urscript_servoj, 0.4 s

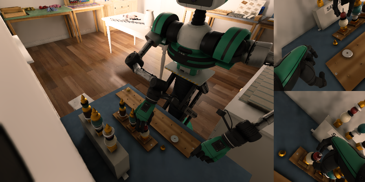R joints 59 6 -70 90 21 -87 63, 497 107 119, 0 1 -100, 99 12 0, 38, tips 15 20 124, 24 74 126, 6 73 125, -10 40 61, -22 40 56. L joints 45 99 -74 117 104 -19 -8, 383 343 75, -4 -27 -96, -97 26 -3, 32, tips 16 -15 108, 16 -79 109, 7 -44 74, -10 -41 66, -21 -40 59. Torso joints 294. Base. Camera 797 381 702, -50 -56 -66, -75 66 1
servoj([1.0375, 0.1054, -1.2133, 1.5681, 0.3675, -1.5121, 1.1031]) # right
rq_move(153) # right
set_thumb([0.015, 0.020, 0.124]) # right
set_index([0.024, 0.074, 0.126]) # right
set_middle([0.006, 0.073, 0.125]) # right
set_ring([-0.010, 0.040, 0.061]) # right
set_little([-0.022, 0.040, 0.056]) # right
servoj([0.7881, 1.7244, -1.2855, 2.0481, 1.8227, -0.3271, -0.1328]) # left
rq_move(170) # left
set_thumb([0.016, -0.015, 0.108]) # left
set_index([0.016, -0.079, 0.109]) # left
set_middle([0.007, -0.044, 0.074]) # left
set_ring([-0.010, -0.041, 0.066]) # left
set_little([-0.021, -0.040, 0.059]) # left
set_torso([0.294])
set_base([0.000, 0.000, 0.0000])

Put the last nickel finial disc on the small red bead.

servoj([1.0743, 0.1197, -1.1745, 1.6509, 0.3923, -1.6051, 1.1552]) # right
rq_move(152) # right
set_middle([0.006, 0.074, 0.125]) # right
set_ring([-0.010, 0.040, 0.065]) # right
set_little([-0.021, 0.039, 0.059]) # right
servoj([0.7422, 1.6735, -1.2519, 2.1143, 1.4569, -0.3133, 0.2371]) # left
set_thumb([0.015, -0.014, 0.108]) # left
set_index([0.016, -0.080, 0.109]) # left
set_base([0.000, 0.000, -0.0003])
